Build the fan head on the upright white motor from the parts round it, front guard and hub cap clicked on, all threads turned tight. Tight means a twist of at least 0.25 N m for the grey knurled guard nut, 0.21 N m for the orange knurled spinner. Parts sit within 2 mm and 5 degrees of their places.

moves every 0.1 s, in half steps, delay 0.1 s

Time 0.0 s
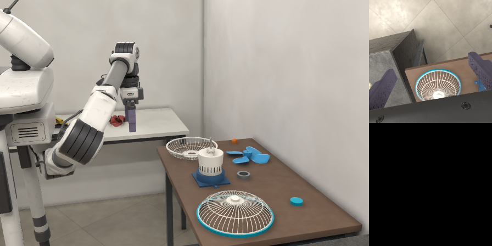C517 R454587527500600500475500597110e436573450

hold
B501501500
B505505500
B511510500
B517516500
B522522500
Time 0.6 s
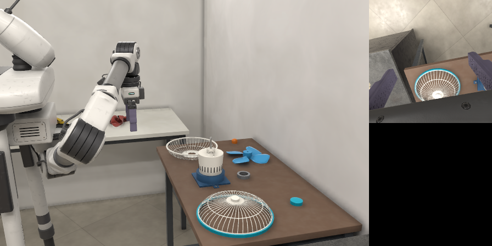C517 R455587528500600500475500597110e438573452

B527527500
B531530500
B535534501
B539538501
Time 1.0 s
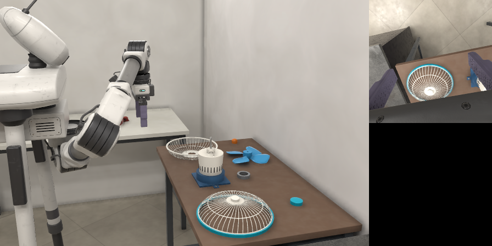C517 R461587540500600500475500597110e445573465

B542541500
B544542500
B545544500
B546545500
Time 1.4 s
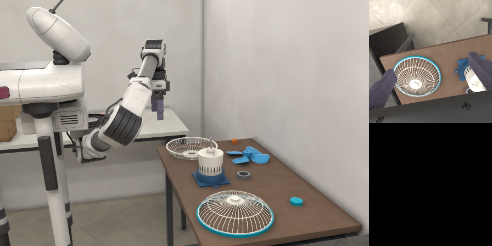C517 R475587562500600500475500597110e458573485

B547546500
B547545501
B546544501
B544543500
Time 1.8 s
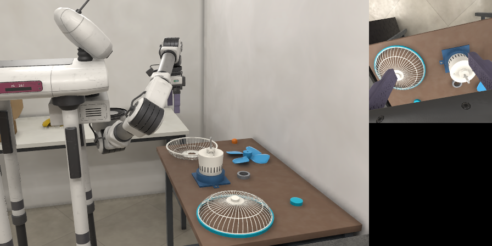C517 R489587585500600500475500597110e472573508

B541541500
B538537500
B535533500
B531530500
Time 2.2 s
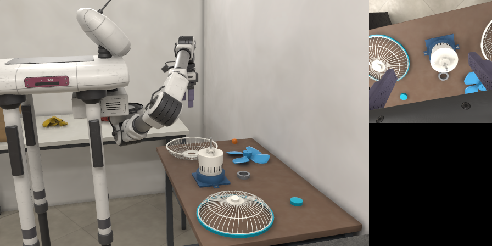C517 R500587603500600500475501597110e484573528

B526526500
B521521501
B516515500
B511510500
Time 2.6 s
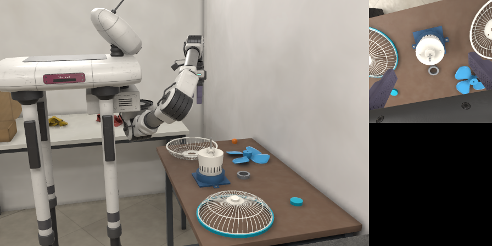C517 R510587619500600499475501597110e492573542

hold
hold
hold
hold
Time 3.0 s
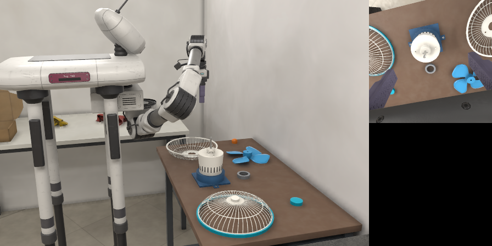C517 R512587622500600499475501597110e495573545

hold
E499500
E486502
E458505
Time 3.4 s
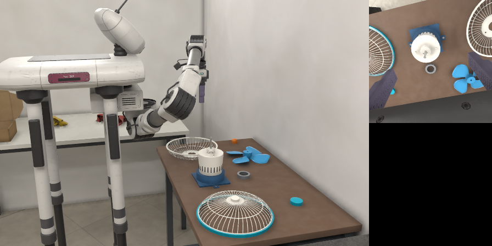C517 R512587622500600500475500597110e494573545

E425510
E399513
E392514
E406512
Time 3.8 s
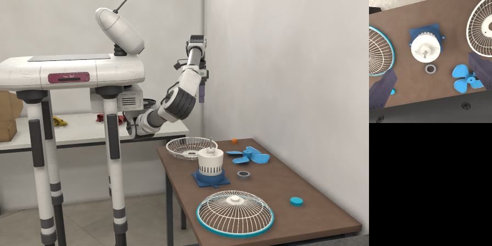C517 R512587622500600500475500597110e494573545

E438508
hold
hold
hold
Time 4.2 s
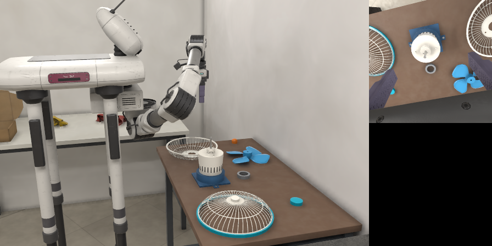C517 R512587622500600500475500597110e494573545

hold
hold
hold
R496512522500498500460
R492528550500496498460
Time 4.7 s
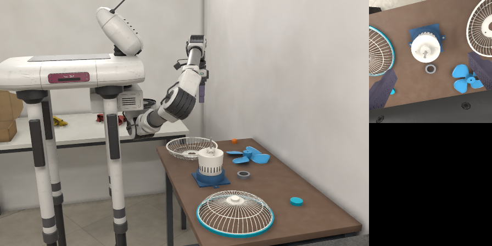C517 R512587622500600500475500597110e494573545

R485546580498490496460e534474540
R481558600496482492460e544464558
R477566612494474490460e563466580
R473570614492470488461e591486605
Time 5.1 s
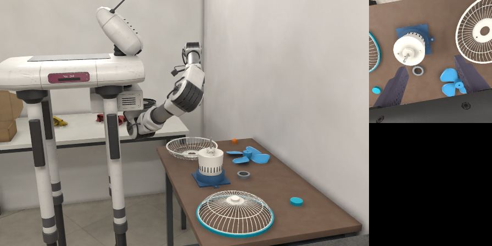C517 R508597639504600497466504594070e501568552

R469572614492468488500e609506627
R465574614492466488500e609518647
R461574612490466490500e599528663
R457574610490468490500e571520667
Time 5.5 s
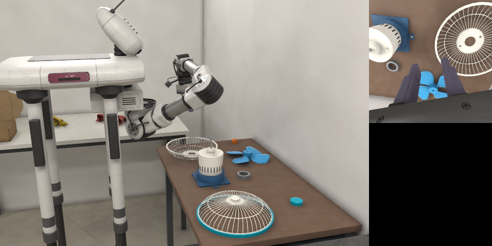C517 R502612662513599493446513583032e521567577

R455576606488468490500e553526672
R453578604488468488500e531522672
R449580602488466490500e509516668
R447580598488468490500e487510662
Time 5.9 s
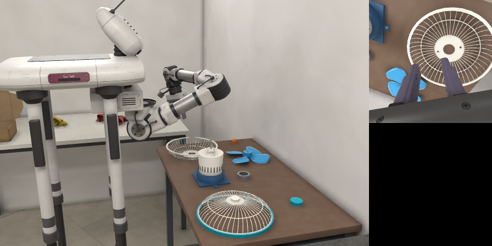C517 R493627683523597488431525568032e532572612

R443582594486468492500
R443586592486468492500
R447590586486472492500
R453590574490478494500
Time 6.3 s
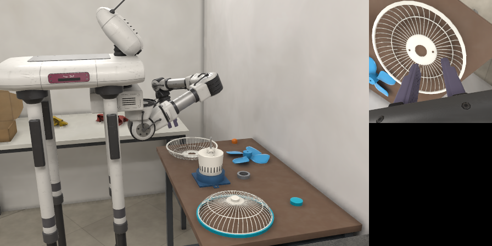C517 R481644702532593484420536548032e528575644

R468578550494488498500
R486560526498494500500
R498532510
hold
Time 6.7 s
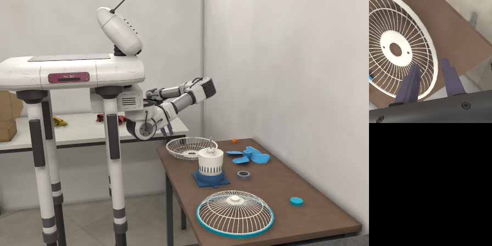C517 R476658710535592482417539540032e522583662

hold
R500500500
R500504500
R500516496
R502530492502502500500
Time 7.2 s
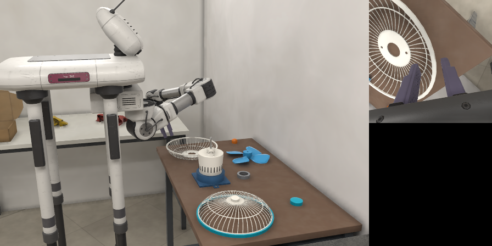C517 R476659711535592483417539540032e522584662

R508542490
R514544490
R512538492
R510528494
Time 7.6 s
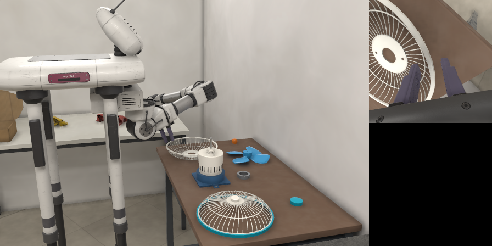C517 R477666709535592483417539541032e524588662

R506516496
hold
hold
R500500500500500498468
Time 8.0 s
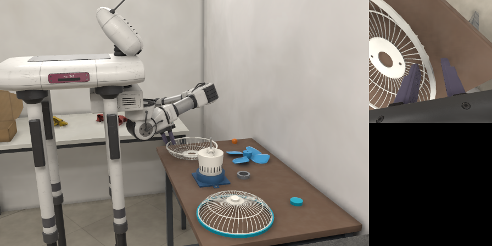C517 R479670708535592483417539541032e525590661

hold
hold
hold
hold
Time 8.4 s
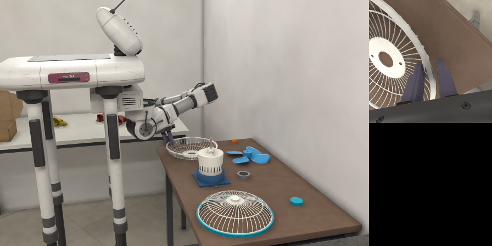C517 R479670708536592483418539541012e524590662

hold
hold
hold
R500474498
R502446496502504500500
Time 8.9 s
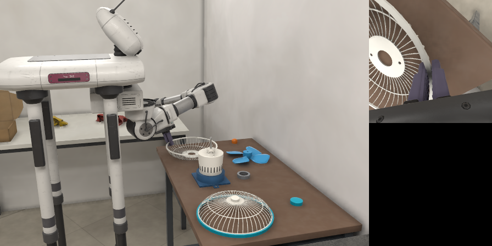C517 R479670708535592483418539541007e524590662

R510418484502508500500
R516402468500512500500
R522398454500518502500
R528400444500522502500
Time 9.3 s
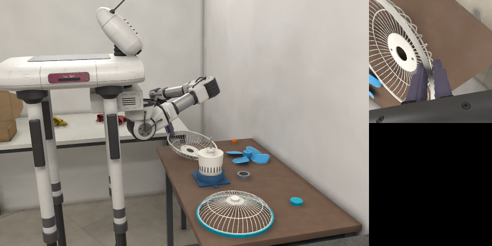C517 R481656705534592483419538545011e526581655

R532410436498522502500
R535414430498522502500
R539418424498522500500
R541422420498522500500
